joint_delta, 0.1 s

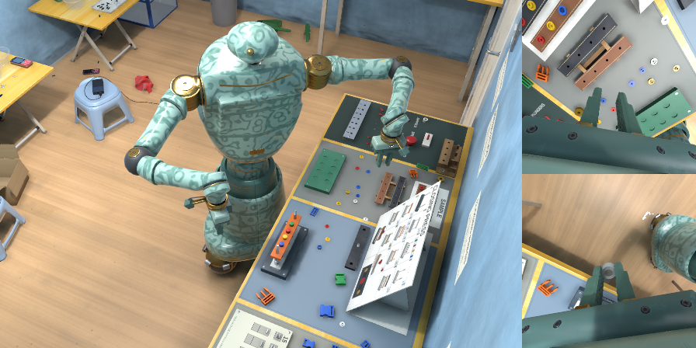R joints 87 44 -72 99 123 -123 0, 531 -231 139, 0 0 -100, -100 -7 0, 18. L joints 83 86 -73 121 123 -108 64, 399 412 141, 0 0 -100, -8 -100 0, 23. Torso joints 243. Base. Camera 1547 -378 1479, -66 19 -73, 27 96 1

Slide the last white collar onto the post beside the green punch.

R500500500500500500500482 L479581500482493544393500 B500500500
